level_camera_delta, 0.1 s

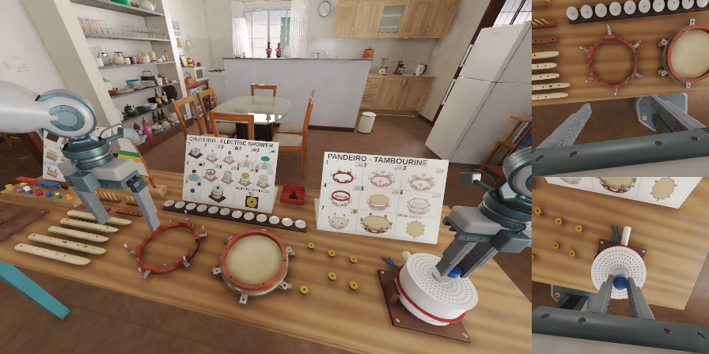R 424 414 246, 0 100 -1, 99 0 -14, 29. L -337 348 331, 0 100 0, 99 0 -15, 128. Base. Camera 584, 0 55 83, 100 0 0

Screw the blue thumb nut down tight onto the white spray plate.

R496507505501500500471 L500500499500500500500 B500500500
